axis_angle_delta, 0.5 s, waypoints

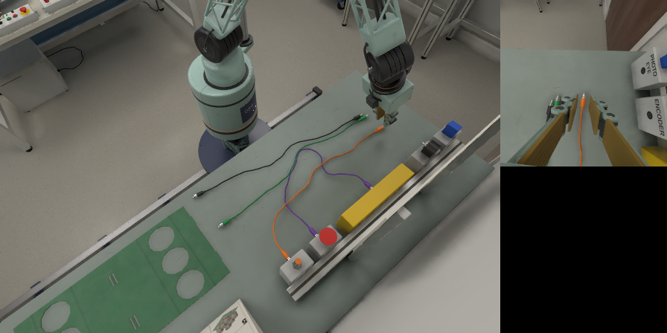R 692 48 83, 15 30 -94, 89 -45 0, 27. Base. Camera 703 -707 953, -31 35 -88, 84 54 -8

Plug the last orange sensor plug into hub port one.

position: 0.1 -0.1 -5.5; rotation: 0.93 -0.34 -0.16 0.3
base: 0.0 0.0 0.0
